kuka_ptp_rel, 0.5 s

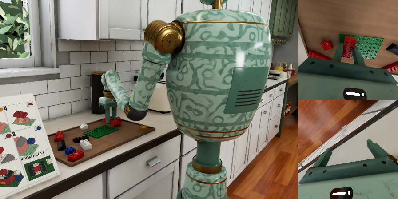R joints 39 -18 49 90 95 128 86, 437 -366 985, 0 0 -100, 0 100 0, 110. L joints 17 7 0 98 69 -149 82, 419 275 971, 0 -1 -100, -34 94 -1, 30. Torso joints 502. Base. Camera -778 763 1374, 84 -50 -22, -50 -86 4

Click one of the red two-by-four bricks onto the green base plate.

L: PTP_REL {A1 -0.17, A2 3.49, A3 1.98, A4 -3.50, A5 -3.37, A6 7.76, A7 -1.79}
L: GRIP(0.0)
